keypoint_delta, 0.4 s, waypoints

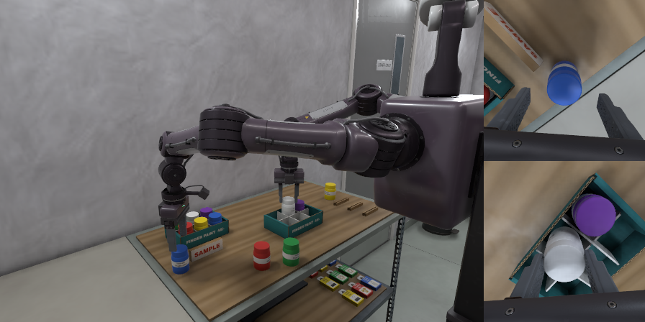R 172 442 1064, 0 100 0, 99 0 -12, 47. L -198 440 774, 0 100 0, -13 0 -99, 80. Base. Camera 553, -1 26 97, 100 2 0

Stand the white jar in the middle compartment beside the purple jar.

R500531500485499502514499499 L499533501506500537496500461 B500500500
